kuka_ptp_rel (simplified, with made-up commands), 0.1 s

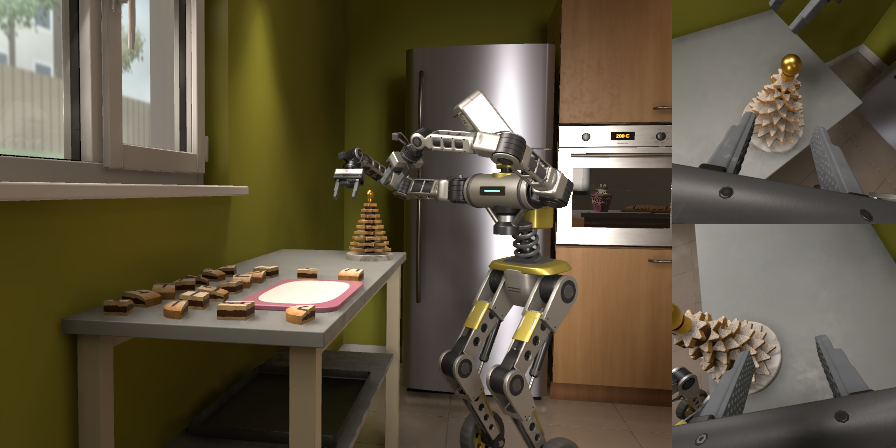R joints 92 87 -67 93 -66 79 -31, 450 -420 1047, 51 44 -74, 65 -76 0, 60. L joints 115 11 -93 80 -45 50 -28, 430 -164 1103, -1 -77 -64, -100 2 0, 54. Torso joints 317. Base. Camera 1834 1615 1072, -55 -83 -5, -83 55 1

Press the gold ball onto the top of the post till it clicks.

; hold
